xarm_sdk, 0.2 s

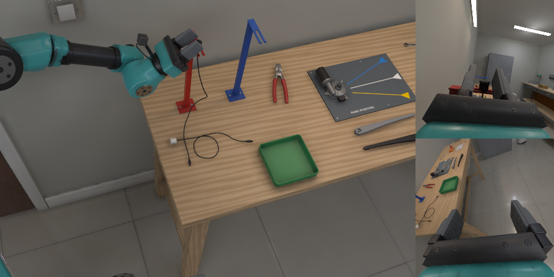R 487 -373 212, 90 -23 -37, -29 -95 -14, 94. L 845 149 374, 76 -25 59, -32 -95 0, 34. Camera 291 -488 1267, 38 36 -85, 78 -62 8
right.set_servo_cartesian([486.7, -372.6, 211.9, -159.7, -67.1, -36.1])
right.set_gripper_position(850)
left.set_servo_cartesian([844.5, 148.5, 374.5, 0.4, -53.7, 161.1])
left.set_gripper_position(305)

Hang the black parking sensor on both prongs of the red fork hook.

right.set_servo_cartesian([486.5, -373.0, 211.9, -159.7, -67.1, -36.1])
left.set_servo_cartesian([837.4, 148.3, 374.5, 0.4, -53.8, 161.1])
left.set_gripper_position(312)
